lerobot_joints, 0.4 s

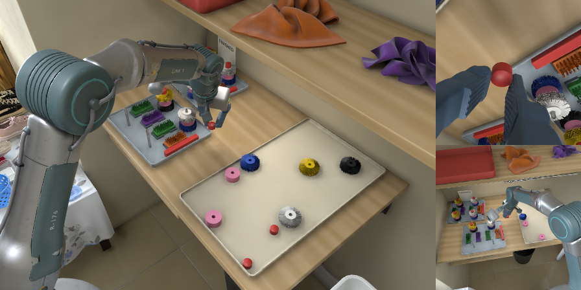R joints -20 29 89 11 46 -24, 629 252 109, 21 22 -95, -61 79 5, 20. Torso joints 25. Base. Camera 155 -412 816, 43 57 -70, 79 -61 -1
{"j1.pos": -19.8, "j2.pos": 28.6, "j3.pos": 89.5, "j4.pos": 11.1, "j5.pos": 46.4, "j6.pos": -23.9, "grip.pos": 22, "t1.pos": 25.5, "forward.pos": 0.0, "left.pos": 0.0, "turn_left.pos": 0.0}

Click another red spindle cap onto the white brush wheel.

{"j1.pos": -29.0, "j2.pos": 33.4, "j3.pos": 81.2, "j4.pos": 6.7, "j5.pos": 47.7, "j6.pos": -7.7, "grip.pos": 0, "t1.pos": 25.5, "forward.pos": 0.0, "left.pos": 0.0, "turn_left.pos": 0.0}
